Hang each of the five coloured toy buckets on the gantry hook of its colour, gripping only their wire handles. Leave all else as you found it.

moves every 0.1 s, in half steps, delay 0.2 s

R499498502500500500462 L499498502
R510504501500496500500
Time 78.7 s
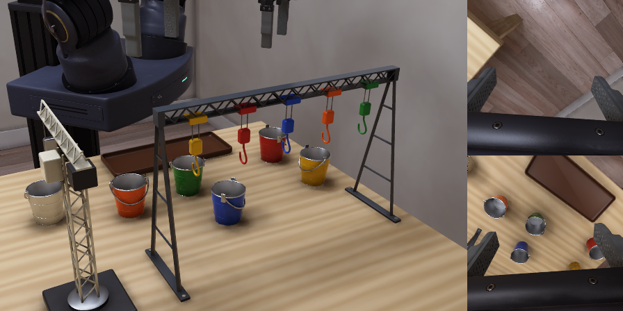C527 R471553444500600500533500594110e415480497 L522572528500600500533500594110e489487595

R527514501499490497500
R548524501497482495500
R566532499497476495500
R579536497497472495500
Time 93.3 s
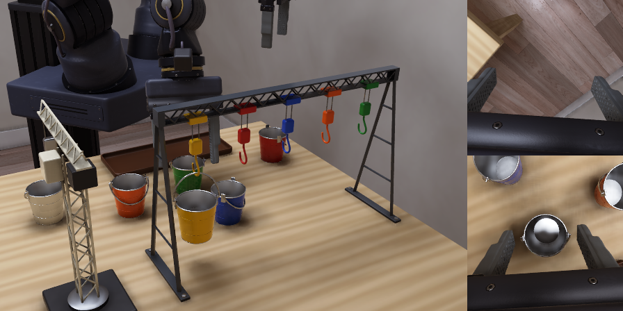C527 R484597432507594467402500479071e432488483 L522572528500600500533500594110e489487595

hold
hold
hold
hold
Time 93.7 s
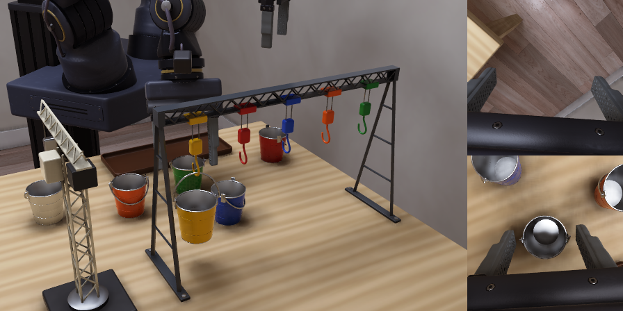C527 R484597431507594467402500479062e432488482 L522572528500600500533500594110e489487595

hold
R499498504498500499497
hold
hold
hold
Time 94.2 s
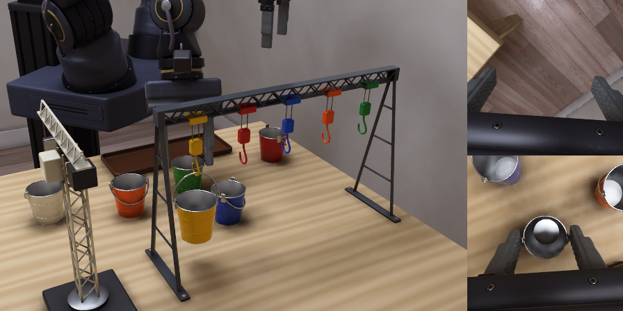C527 R484597432507594467402500479055e432488483 L522572528500600500533500594110e489487595

R502488501506516502500
R506476502511530504500
R509472503514534503500
R511474504515534501500
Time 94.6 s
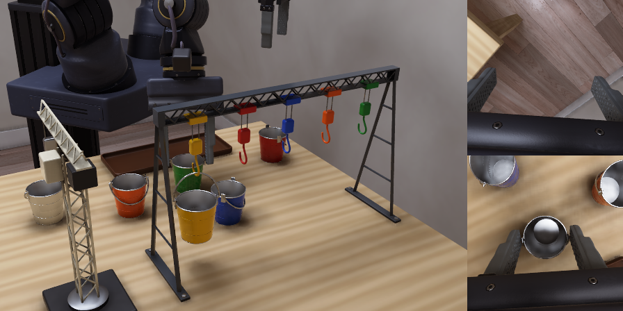C527 R484595432504595469401500487055e432488482 L522572528500600500533500594110e489487595

R513476504513534498500
R516476503513534498500
R516478503513534498500
R518478502514536496500
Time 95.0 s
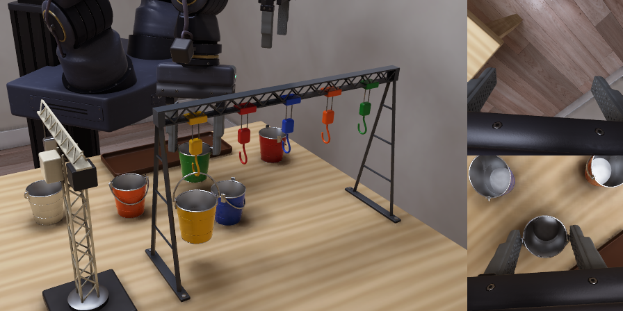C527 R487590432497598479401500513055e435489481 L522572528500600500533500594110e489487595

R520480503512536496500
R522482503512534496500
R522484503513534494500
R524484504513534494500
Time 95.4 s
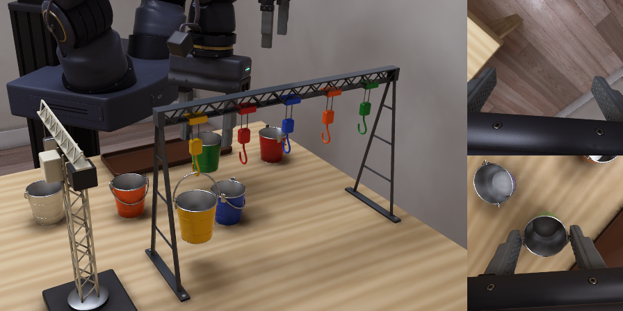C527 R492586432495599490408500538055e438491480 L522572528500600500533500594110e489487595

R525484502511534493500
R527486503510534491500
R528486503510534491500
R528486503510534491500
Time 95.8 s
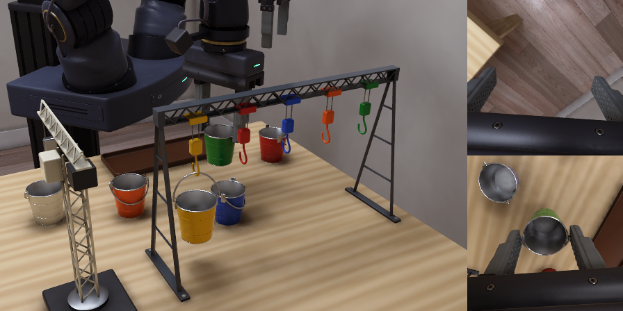C527 R497583432499600500420499561055e441493478 L522572528500600500533500594110e489487595

R530488504510534489500
R529490501508534488500
R531490502508534488500
R531490502506534487500
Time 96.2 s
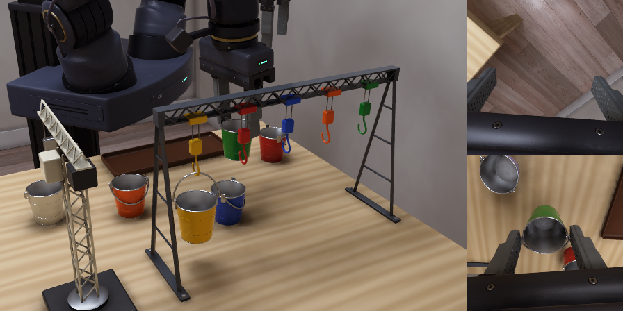C527 R504581433507600506439499579055e443495476 L522572528500600500533500594110e489487595

R531490502506534487500
R531490502504534487500
R533492503504534487500
R531492502504534487500
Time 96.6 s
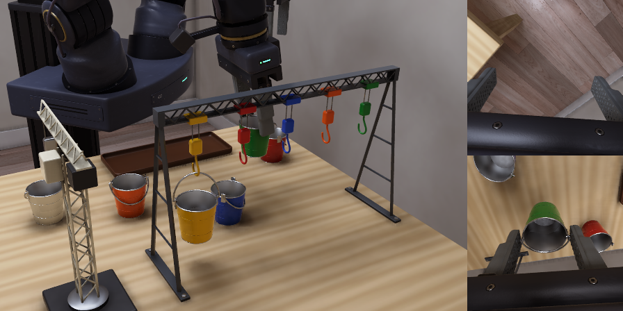C527 R510579432517598508458500591055e444495476 L522572528500600500533500594110e489487595

R532492500503534486500
R532492500501534485500
R531492502501534485500
R529492501501534485500
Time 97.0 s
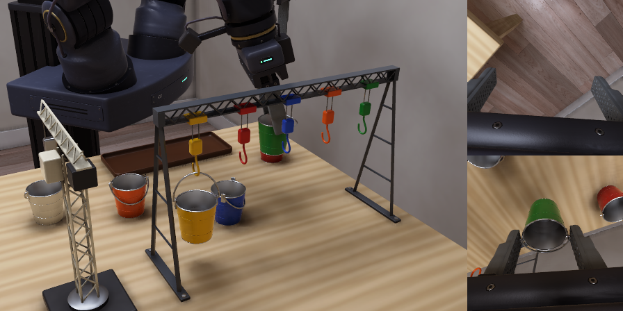C527 R518578432530595505486500599055e444495477 L522572528500600500533500594110e489487595

R529494501498534487500
R528494499496534486500
R528494499496534486500
R526492498496534486500
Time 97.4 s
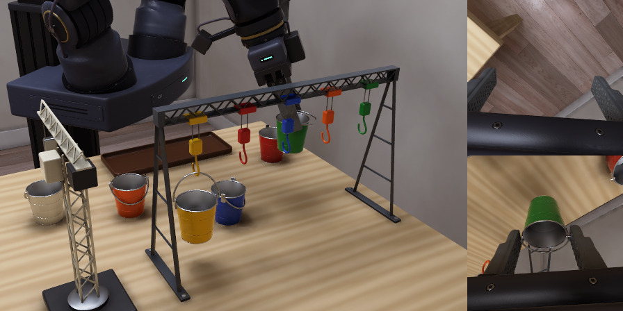C527 R525577432539592495512500599055e444493479 L522572528500600500533500594110e489487595

R525492500496534486500
R523494499496534488500
R522494499494534487500
R522494499492534487500
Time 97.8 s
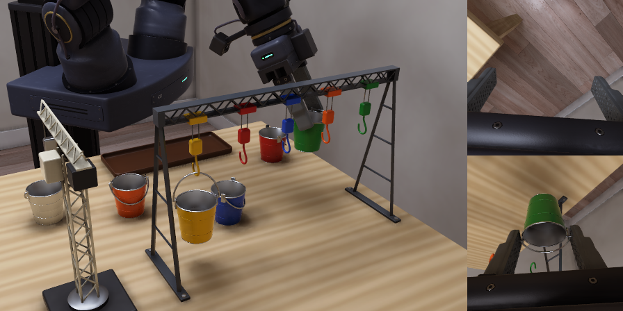C527 R531576431546587482538500593055e446491483 L522572528500600500533500594110e489487595

R520494498491534489500
R518494498491534489500
R516494497491536489500
R513492498491532490500
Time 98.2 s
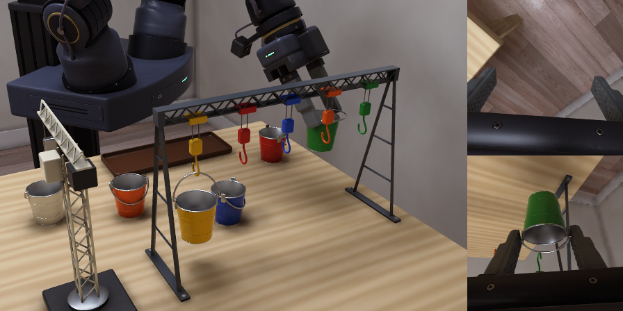C527 R535575430546582465560500580055e452489490 L522572528500600500533500594110e489487595

R508492501494520494500
hold
hold
hold
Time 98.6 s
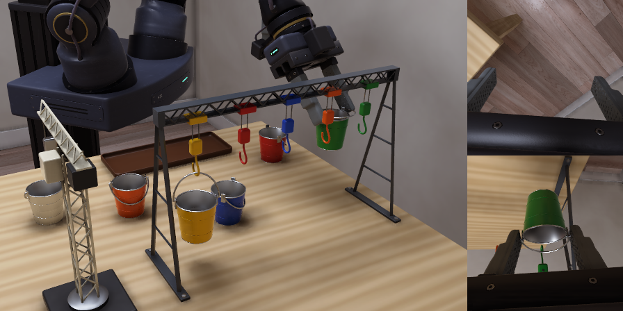C527 R538574430543577453574500567055e460489500 L522572528500600500533500594110e489487595

hold
R503496492497500501500
R508492482
R511494480
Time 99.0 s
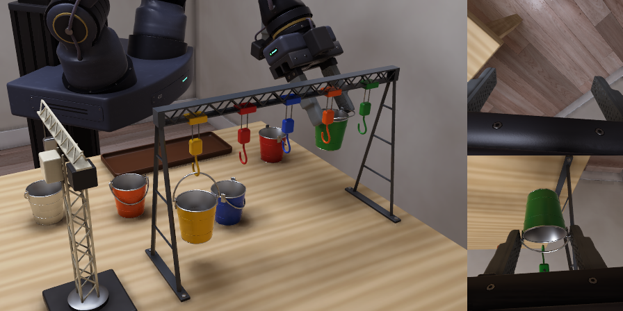C527 R538574429543577453574500567055e460489500 L522572528500600500533500594110e489487595

R510500484
R506504489
R504506495
R501510498
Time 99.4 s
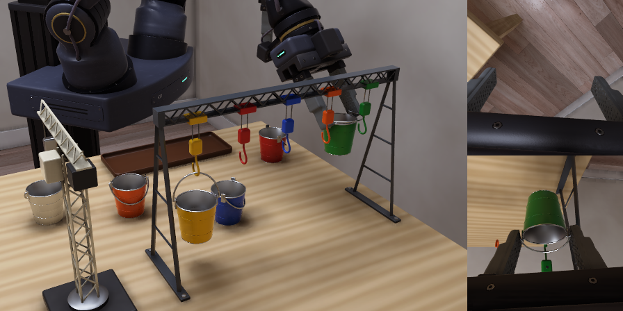C527 R540574425543577452574501567055e462491498 L522572528500600500533500594110e489487595

R500516500
R501520498
R504522495
R506520489
